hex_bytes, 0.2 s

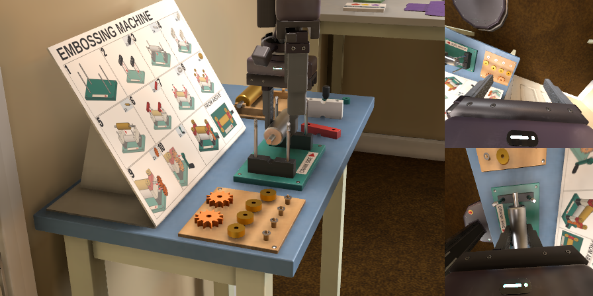R 93 404 1059, 0 100 0, -93 0 36, 33. L 82 242 755, 0 100 0, -6 0 -100, 110. Base. Camera 484, -1 39 92, 100 2 0

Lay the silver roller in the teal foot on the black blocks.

8047FC8FB800800800C7D800800800800800800000800800800
